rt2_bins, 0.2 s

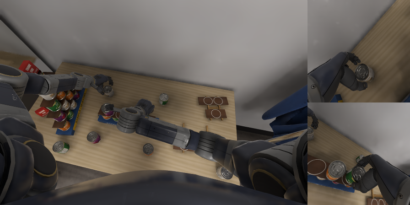R 360 56 173, 0 0 -100, 93 -37 0, 50, tips 14 14 124, 24 78 126, 6 78 125, -10 43 56, -22 42 51. L 577 302 66, 0 0 -100, -88 47 0, 69, tips 15 -5 124, 24 -88 125, 6 -89 125, -10 -40 66, -21 -40 59. Base. Head 0 63. Camera 97 2 812, 45 0 -89, 0 -100 0

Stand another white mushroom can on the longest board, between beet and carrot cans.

0 128 128 114 128 128 128 162 128 128 128 128 128 128 128 128 128 128 128 128 128 128 128 128 127 120 128 128 128 73 128 128 128 128 128 128 128 128 128 128 128 128 128 128 128 128 128 128 128 128
